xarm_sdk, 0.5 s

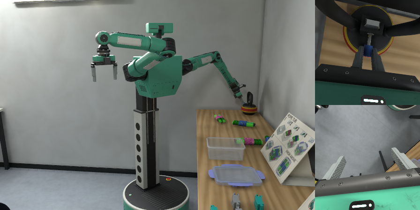R 347 -582 514, 0 0 -100, 0 100 0, 110. L 145 970 114, 35 35 -87, 71 -70 0, 19. Base. Camera 1632 -1199 692, -78 59 -23, 60 80 -2
right.set_servo_cartesian([347.4, -582.3, 514.4, -179.9, -0.1, -179.9])
right.set_gripper_position(850)
left.set_servo_cartesian([145.4, 970.3, 114.0, 179.7, -29.9, 45.7])
left.set_gripper_position(146)
base.move(0.0, 0.0, 0.0)

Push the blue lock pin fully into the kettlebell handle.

right.set_servo_cartesian([347.2, -582.6, 514.3, -179.9, -0.2, -179.9])
left.set_servo_cartesian([154.4, 979.8, 114.5, 179.7, -30.0, 45.7])
left.set_gripper_position(61)
base.move(-0.1, 0.0, 0.0)
